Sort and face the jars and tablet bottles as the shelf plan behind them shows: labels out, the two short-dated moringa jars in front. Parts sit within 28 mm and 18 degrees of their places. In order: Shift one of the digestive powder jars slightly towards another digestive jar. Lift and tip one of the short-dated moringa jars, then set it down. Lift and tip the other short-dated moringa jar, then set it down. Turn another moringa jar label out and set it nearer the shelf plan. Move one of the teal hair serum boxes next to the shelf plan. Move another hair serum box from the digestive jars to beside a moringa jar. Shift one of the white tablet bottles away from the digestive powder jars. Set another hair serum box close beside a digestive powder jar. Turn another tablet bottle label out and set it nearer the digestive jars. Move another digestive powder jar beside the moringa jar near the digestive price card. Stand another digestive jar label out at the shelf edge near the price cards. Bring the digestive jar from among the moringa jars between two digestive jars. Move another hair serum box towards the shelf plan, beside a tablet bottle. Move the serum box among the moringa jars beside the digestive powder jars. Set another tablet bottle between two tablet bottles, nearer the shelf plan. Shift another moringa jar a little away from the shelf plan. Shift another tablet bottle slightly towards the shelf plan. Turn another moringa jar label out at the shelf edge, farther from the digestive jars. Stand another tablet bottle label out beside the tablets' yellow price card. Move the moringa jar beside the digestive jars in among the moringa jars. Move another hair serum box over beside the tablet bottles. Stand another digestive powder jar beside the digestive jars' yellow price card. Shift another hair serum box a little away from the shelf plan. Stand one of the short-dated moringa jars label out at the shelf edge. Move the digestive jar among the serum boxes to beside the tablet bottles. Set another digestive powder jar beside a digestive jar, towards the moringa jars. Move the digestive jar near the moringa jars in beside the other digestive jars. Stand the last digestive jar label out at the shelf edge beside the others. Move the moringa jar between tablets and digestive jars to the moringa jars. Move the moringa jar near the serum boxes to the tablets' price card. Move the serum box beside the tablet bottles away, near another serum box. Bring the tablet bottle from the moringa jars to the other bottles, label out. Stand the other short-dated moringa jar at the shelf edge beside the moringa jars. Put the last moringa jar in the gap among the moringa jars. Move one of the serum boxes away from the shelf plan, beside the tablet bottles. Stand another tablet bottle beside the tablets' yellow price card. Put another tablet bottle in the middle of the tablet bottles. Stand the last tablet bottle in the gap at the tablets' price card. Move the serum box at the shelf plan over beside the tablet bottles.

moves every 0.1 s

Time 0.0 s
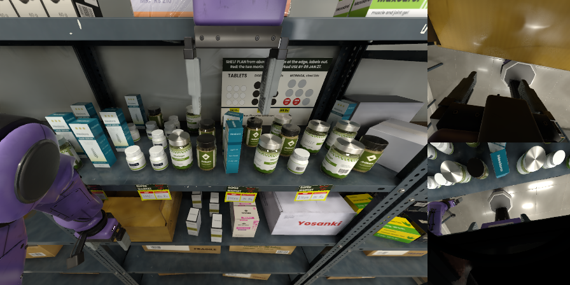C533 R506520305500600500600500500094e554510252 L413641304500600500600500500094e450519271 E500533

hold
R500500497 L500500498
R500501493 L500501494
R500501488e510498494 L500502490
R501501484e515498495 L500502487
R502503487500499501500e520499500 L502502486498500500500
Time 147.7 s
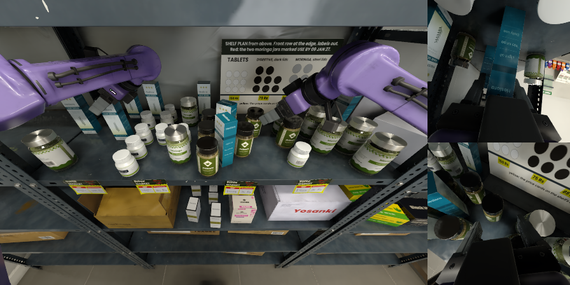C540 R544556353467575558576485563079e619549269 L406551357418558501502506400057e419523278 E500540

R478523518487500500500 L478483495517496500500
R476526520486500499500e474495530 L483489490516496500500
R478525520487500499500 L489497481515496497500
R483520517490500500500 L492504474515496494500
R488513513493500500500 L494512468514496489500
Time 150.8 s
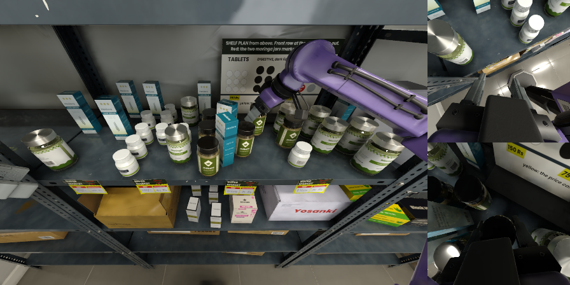C540 R535564359469587539576498565059e607544281 L401564295525587543582505443057e367586229 E500540

R521500449501499494500 L501488530501504528500
R518500448501500495500e526505471 L501485537501505533500
R509501452500501498500 L499483540501505535500
R498502456498503500500 L497485539501504533500
R482501454497504503500 L494489536501503531500
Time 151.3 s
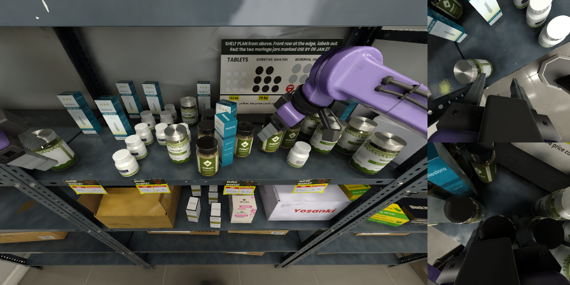C540 R541564340474588541576492565059e617546269 L401559309490590543568538438057e367566242 E500540

R468500451497506504500 L492494534500503528500e509473522
R457500455498506505500 L489498537498503528500e511473521
R453502467499506504500 L488498542497503529506e513473523
R459505482500504504500 L487495547495503529500e517471527
R469507494500503503500 L487490550492503528500e522468529
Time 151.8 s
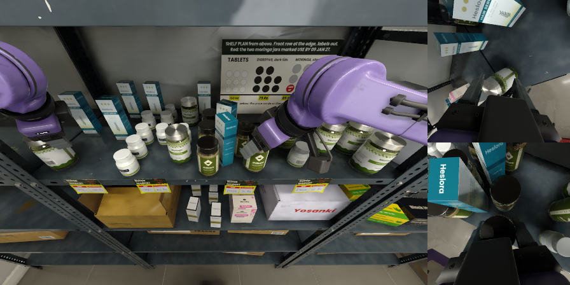C540 R524565321473587541582498557059e614539268 L397556329450576541539562432063e373553253 E500540

R483510500 L484483550490503527500e525467528
R494511501 L481478547489503526500e527469526
R500508500 L478475544489504524500e526474524
R501504499500500501510 L476474540490504522500
R500501499 L477479536490503517500
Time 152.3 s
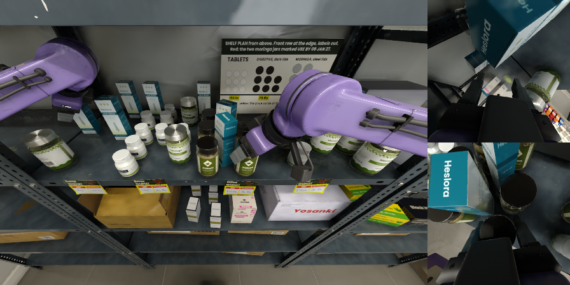C540 R520569321471587541583500556069e612539269 L388547349426559532512559420063e384540265 E500540

L479486531491503513500
L484492524493502508500
L489496516495501505500
L494497507
hold
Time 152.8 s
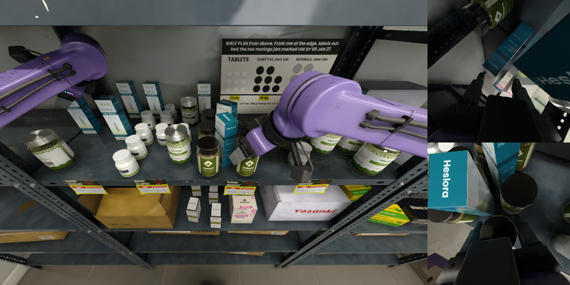C540 R520569321471587541583500556069e613539269 L382544359420553528503550414063e390540273 E500540

L499498499500501501500
hold
L499500500
hold
R501500499
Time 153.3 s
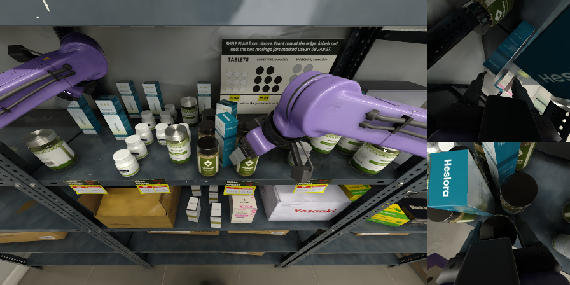C540 R520569321471587541583500556069e613539269 L382543359420552528502550414063e389540273 E500540

R504500494500499499500 L498499504499500501500
R508499487 L495499508497500502500
R514499478e514509487 L492501514493500501500
R520498473499499500500 L490505517489501500500
R528499475 L490511515485501497500
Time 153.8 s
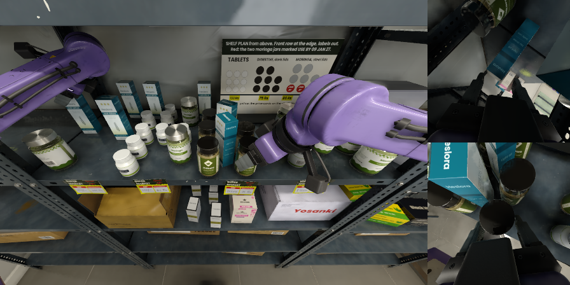C540 R525569314472587541582500557069e617541265 L379544364419553524502544410063e393541277 E500540

R536498481499499500500 L491518511482501494500
R550497484500499500500 L492524506480501490500
R563497483 L493528503479501488500
R573496482501499501500 L494527500480500489500e515510518
R577496481 L496523498482500491500
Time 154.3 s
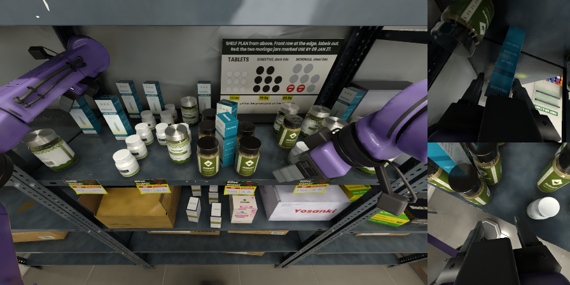C540 R548568306470586541581500559069e630558248 L375554367428569506505514401063e400543285 E500540

R578496481501500500500 L497517497487500493500
R577496481 L498512498492500495500
R574495482501501500500 L498506499496500497500
R570496483 L499503500498500499475
R561496485 L500500500
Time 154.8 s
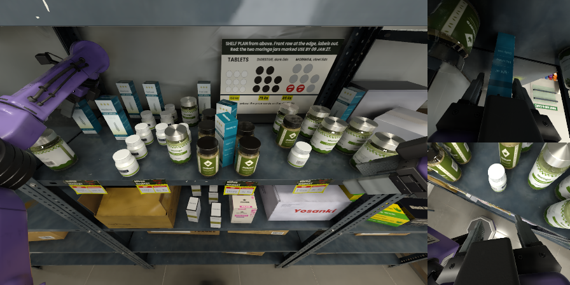C540 R581566298469585543581500558069e634582233 L374559366434575496505500400051e404545289 E500540

R551498488500500499500
R536498491
R524498495
R512499497 L499500500500500500496
L499499500
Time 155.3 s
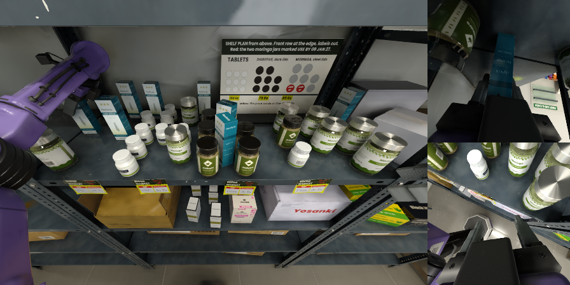C540 R597565294469585543581500559069e633588228 L374559366433574496505500400041e403545289 E500540

L500495500
L500491500
L500489500
L500490499
L500493499
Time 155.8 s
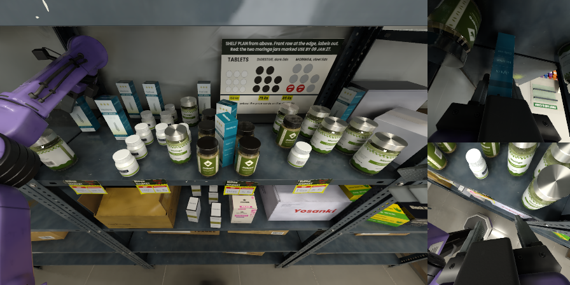C540 R597565294469585543581500558069e633588228 L374557366433575496505500400041e406544289 E500540

L500496499
hold
hold
hold
R496500503499501500500 L501497494500500504500
R491501508497503499500 L503496488500499506500e488491486
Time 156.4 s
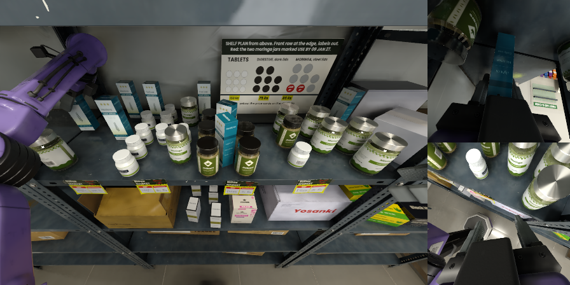C540 R597565295470585543581500558069e633588228 L374555366432574496505500400041e405544289 E500540

R480503517495505498500 L505500479500499503500e482485478
R469504525492508498500 L507507475500498497500e482484475
R457506535489511497500 L506513481500498494500e485490481
R448506543486513497500 L502515492e492496490
R445507547485514497500 L500512500e497500497
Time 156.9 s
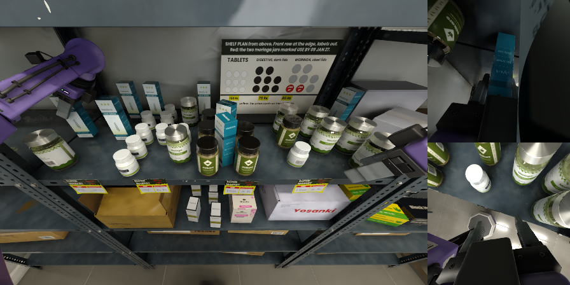C540 R582567307478592534588504547069e634572240 L376558358433574495507500400041e398539281 E500540

R448507547486514497515e481445554 L500507503500500500516e500500499
R457507543489512497500
R467505540491511497500
R478504545492512497500
R487504551492513497500
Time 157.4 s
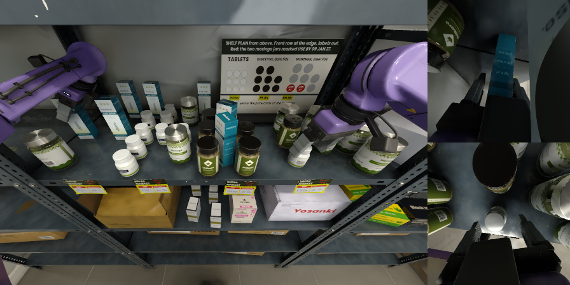C540 R564569326489598519596506528084e624550261 L376559358433574496507501400057e398538280 E500540

R493504552492512496500
R496503546493510496500e470484534
R498502534495508497500
R500501522
R501500510500503500500
